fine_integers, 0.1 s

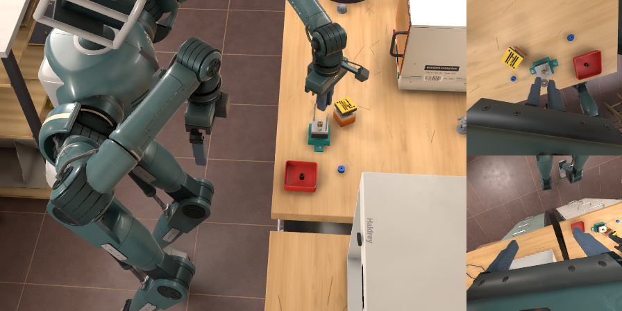R 319 -206 373, 0 0 -100, 0 100 0, 110. L 520 123 139, 1 0 -100, -46 -89 0, 14. Base. Camera 586 -1044 1448, -15 59 -79, 98 20 -4
31931,-20626,37257,9,31415,51,11000,51961,12261,13856,30499,-7453,90,1443,0,0,0

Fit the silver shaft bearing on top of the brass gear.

31953,-20654,37235,12,31412,41,11000,51367,12563,10345,30395,-7744,-49,0,-18,1,0
